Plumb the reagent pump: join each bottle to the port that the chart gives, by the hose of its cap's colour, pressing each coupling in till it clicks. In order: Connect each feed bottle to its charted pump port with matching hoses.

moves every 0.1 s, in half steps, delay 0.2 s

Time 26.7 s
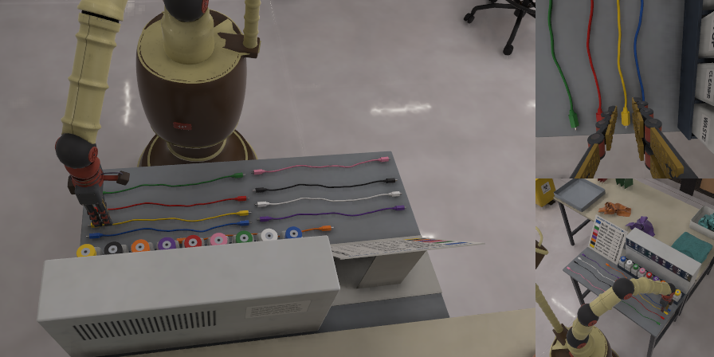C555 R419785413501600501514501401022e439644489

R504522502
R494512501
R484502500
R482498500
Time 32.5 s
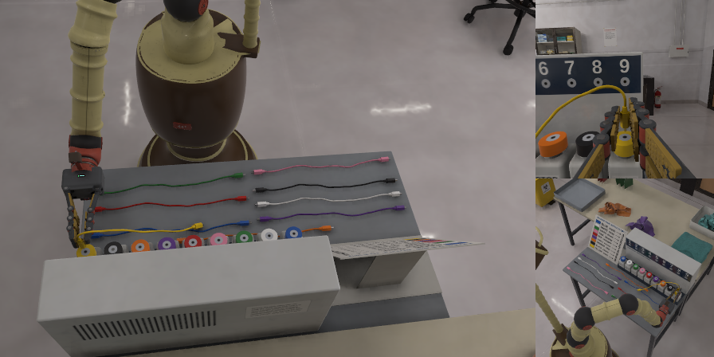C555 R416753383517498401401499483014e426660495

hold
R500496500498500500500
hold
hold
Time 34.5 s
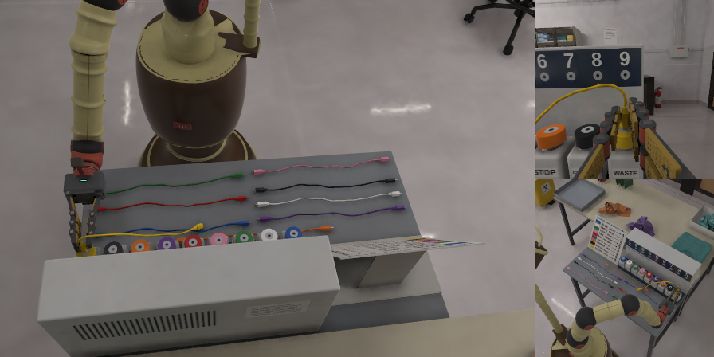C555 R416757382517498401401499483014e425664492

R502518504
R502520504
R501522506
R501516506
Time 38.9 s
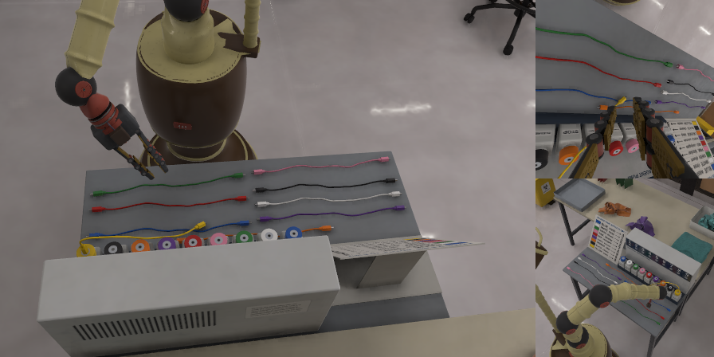C555 R454750430544590495567471568027e446630519

R532508503485430533500
R532510501485430533500
R532512501483428533500
R534512499483428535500
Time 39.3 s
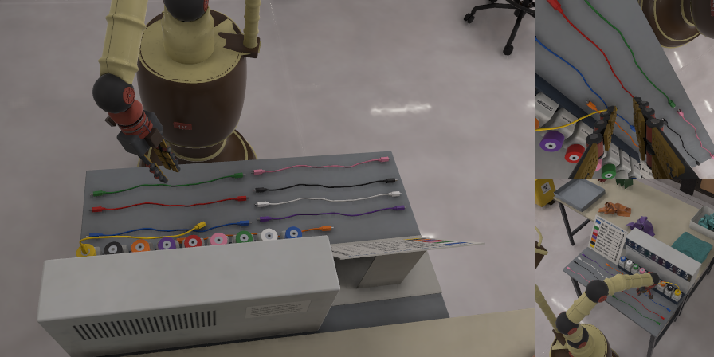C555 R461753430521598501526493596027e454630519

R534514497483430535500
R534516497483432535500
R535516495483432535500
R537518495481430534500
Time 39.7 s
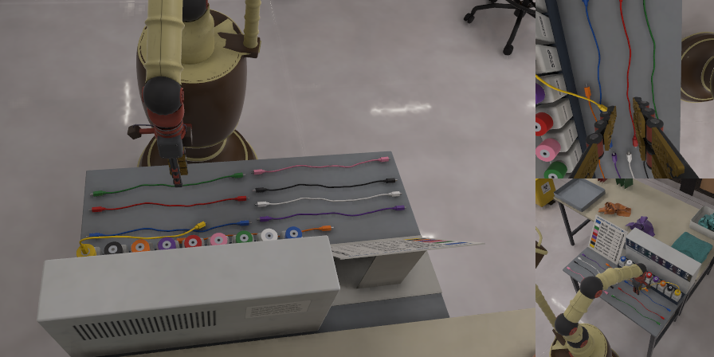C555 R467757429499600495479505598027e462630521

R539522494481432534500
R541526492478434536500
R545534488477434534500
R548542486479440530500
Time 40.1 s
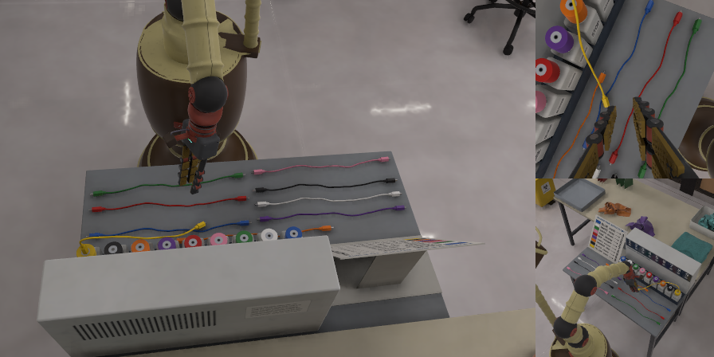C555 R477763427478593472428504569027e469631525

R536554481486464519500
R520556478493488505500
R505536486
R498510498
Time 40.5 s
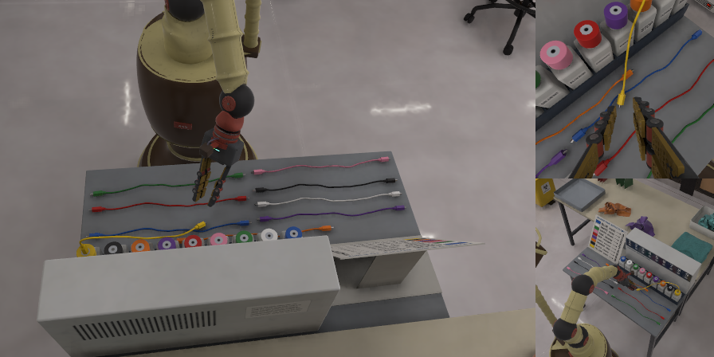C555 R484773423475588459413499550027e474638522

hold
hold
hold
hold
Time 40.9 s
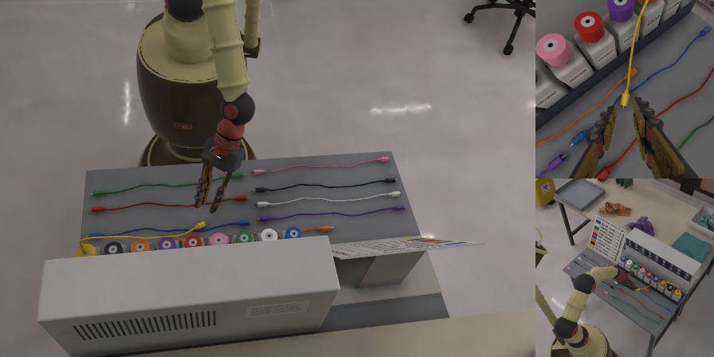C555 R484774423476588459414500550027e475639521

R496498502
R496498502
R496498502
hold
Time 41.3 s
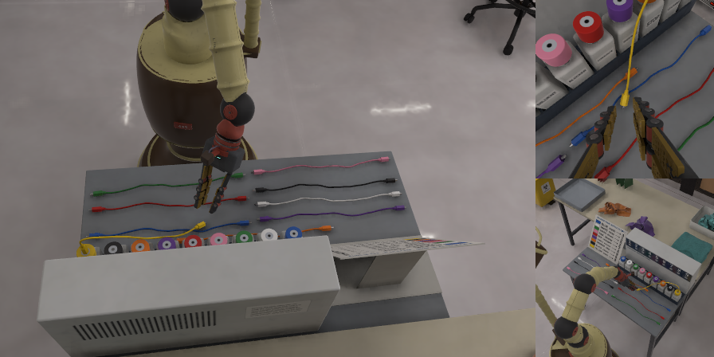C555 R484775423476588459414500551027e474639521

R498496502
hold
R493506491504510496500e504512476
R482522474513530489500e506526440
R476538461519540486500e506534416
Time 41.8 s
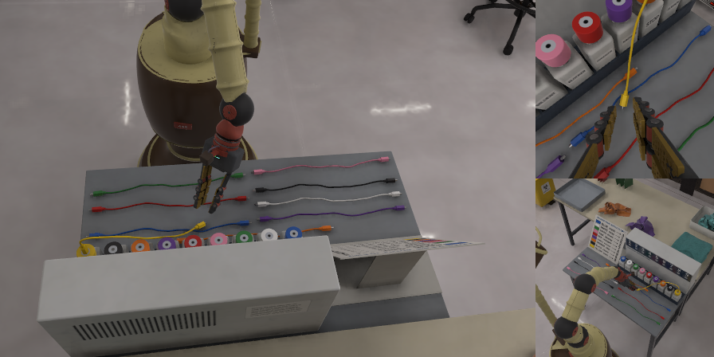C555 R483775422476589461415500553027e474640519

R476544461515534487500
R478540474509520493500
R485530487502508496500
R492516495500502500473
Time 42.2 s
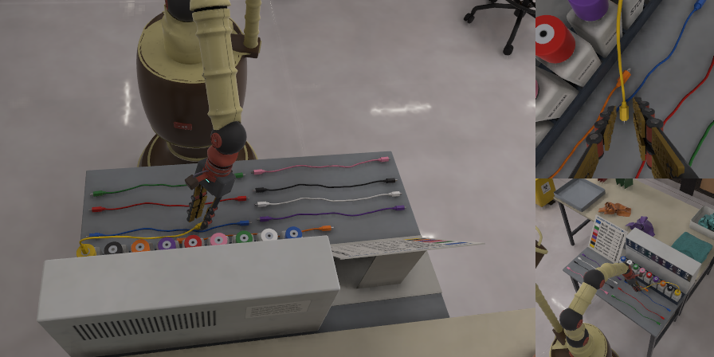C555 R478786414476595478431499572027e475647504

hold
R498500502498500500500
hold
hold
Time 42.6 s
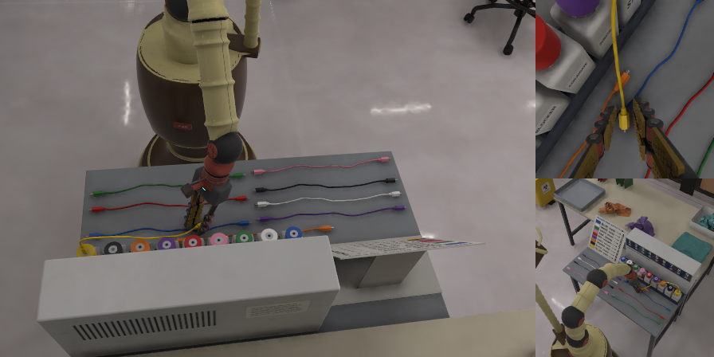C555 R478788413476594478431499572024e475649502

hold
hold
hold
hold
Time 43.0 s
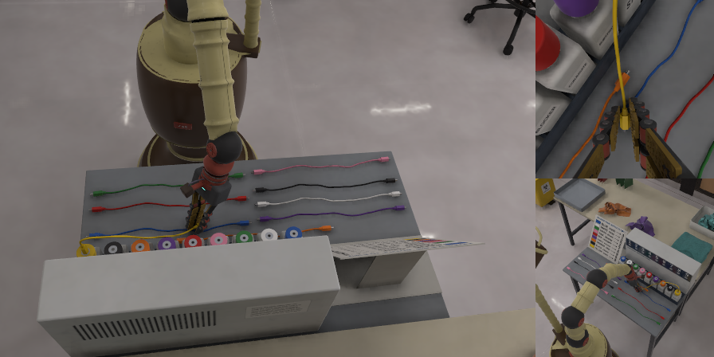C555 R478788413476594478431499572014e475649502

hold
hold
hold
hold
